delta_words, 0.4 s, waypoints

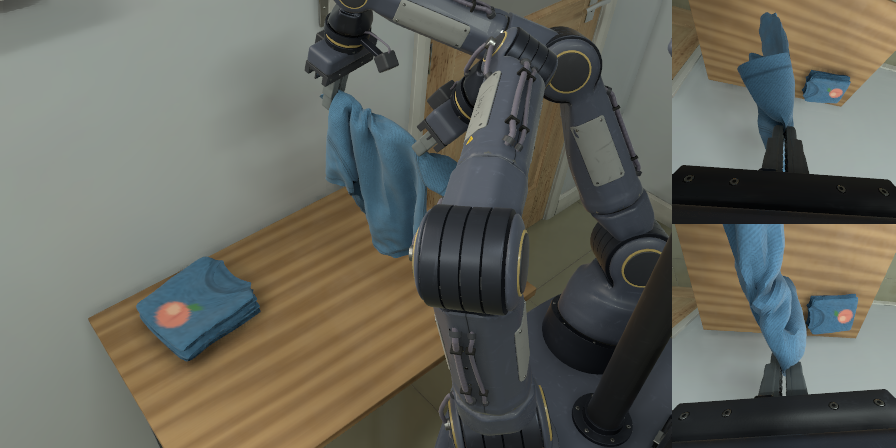R -22 571 896, -20 97 17, -68 -1 -73, 4. L 118 573 769, -42 82 39, -68 0 -73, 2. Base. Camera 1105, -2 69 72, 100 2 0

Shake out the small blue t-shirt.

R left 34 down 25 near 37 tipaway 0 open 1 L left 33 down 24 near 36 tipaway 0 open 1 B500500500
